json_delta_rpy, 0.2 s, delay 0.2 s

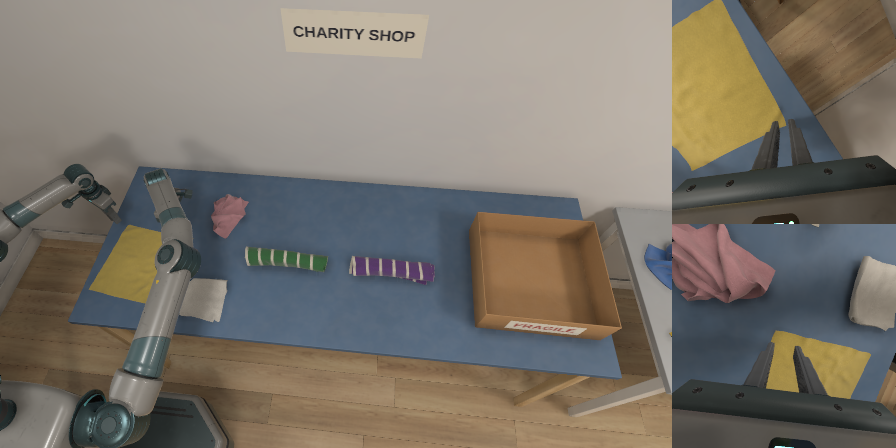R 752 -114 907, -14 0 -99, -99 1 14, 36. L 782 158 904, 1 1 -100, 45 89 1, 17. Base. Camera 3 -807 2245, 53 7 -85, 10 -99 -2

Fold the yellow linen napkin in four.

{"right": {"position": {"x": -14.7, "y": 3.2, "z": 8.5}, "rotation": {"roll": -0.4, "pitch": -1.7, "yaw": -0.8}}, "left": {"position": {"x": -12.5, "y": -1.3, "z": 7.6}, "rotation": {"roll": -0.3, "pitch": 0.2, "yaw": -7.2}, "grip": 0.19}}
